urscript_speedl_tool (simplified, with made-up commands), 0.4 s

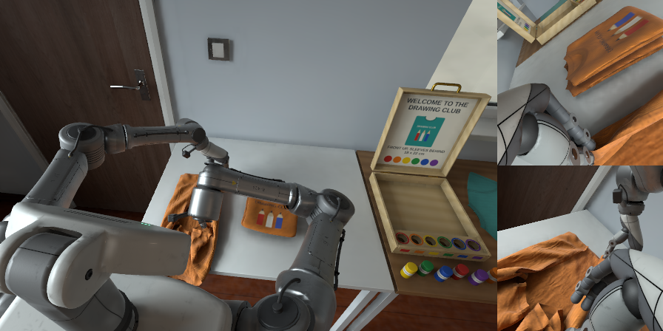R -120 745 517, 0 100 -1, -17 1 99, 30, tips 15 27 134, 25 74 135, 6 74 135, -11 75 132. L -96 810 782, -3 100 1, -100 -3 1, 0, tips 17 -41 135, 26 -54 136, 9 -54 137, -12 -52 132. Base. Camera 863, 3 70 72, 100 -4 0

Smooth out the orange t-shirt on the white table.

right: speedl(in_tool([0.000, 0.000, 0.000, 0.00, 0.00, 0.00]), a=5)
right: rq_move(181)
right: set_thumb([0.000, 0.000, 0.000])
right: set_index([0.000, 0.000, 0.000])
right: set_middle([0.000, 0.000, 0.000])
right: set_ring([0.000, 0.000, 0.000])
left: speedl(in_tool([0.001, 0.036, 0.040, 0.00, 0.00, 0.00]), a=5)
left: rq_move(255)
left: set_thumb([0.000, 0.000, 0.000])
left: set_index([0.000, 0.000, 0.000])
left: set_middle([0.000, 0.000, 0.000])
left: set_ring([0.000, 0.000, 0.000])
set_base([0.000, 0.000, 0.000])
